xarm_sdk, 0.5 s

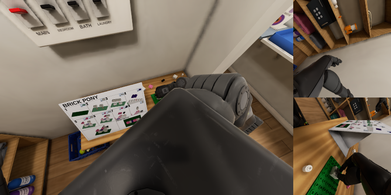R 229 -366 787, 35 -15 -93, 39 92 0, 0, tips 15 37 125, 16 56 125, 6 44 74, -10 40 66, -21 39 59. L 533 356 1128, 97 -21 14, -25 -88 40, 96, tips 15 12 123, 21 -106 124, 4 -106 125, -13 -107 122, -28 -104 102. Base. Head -44 62. Camera 37 -45 1437, 34 -33 -88, -69 -72 0
right.set_servo_cartesian([228.7, -365.8, 787.1, 179.9, 22.2, 156.9])
right.set_gripper_position(0)
right.move_thumb(15.2, 37.3, 124.7)
right.move_index(16.3, 56.1, 125.2)
right.move_middle(6.1, 43.8, 74.3)
right.move_ring(-9.9, 39.8, 66.3)
right.move_little(-21.3, 38.7, 59.2)
left.set_servo_cartesian([533.2, 356.0, 1128.4, 71.2, -65.2, 94.9])
left.set_gripper_position(850)
left.move_thumb(15.1, 12.0, 123.1)
left.move_index(21.1, -105.7, 124.2)
left.move_middle(4.0, -106.2, 125.3)
left.move_ring(-12.5, -106.9, 121.5)
left.move_little(-28.1, -104.4, 102.2)
base.move(0.0, 0.0, 0.0)
head.move(-44.0, 61.9)

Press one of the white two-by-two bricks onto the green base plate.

right.set_servo_cartesian([228.4, -365.0, 780.0, 179.9, 22.2, 156.9])
right.set_gripper_position(5)
right.move_thumb(15.2, 36.8, 123.8)
right.move_index(16.3, 56.1, 125.0)
right.move_middle(5.8, 43.8, 73.7)
right.move_ring(-9.9, 39.7, 66.3)
right.move_little(-20.6, 38.9, 58.9)
left.set_servo_cartesian([533.1, 356.5, 1128.3, 71.4, -65.2, 94.8])
base.move(-0.1, -0.1, 0.0)
head.move(-43.9, 61.9)
